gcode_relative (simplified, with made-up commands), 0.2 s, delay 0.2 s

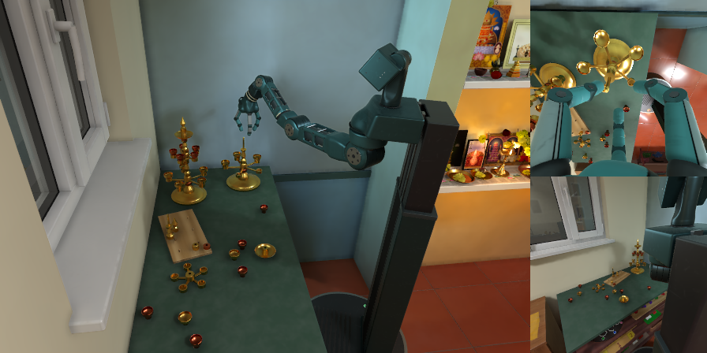R 586 -388 289, 0 0 -100, -99 15 0, 51, tips 0 -34 153, 29 17 152, -29 17 153. Base. Camera 183 1200 1019, 17 -84 -51, -98 -21 3

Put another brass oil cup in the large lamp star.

G91 G1 X15.9 Y45.6 Z4.6 A0.4 B0.3 C4.3 S50.6
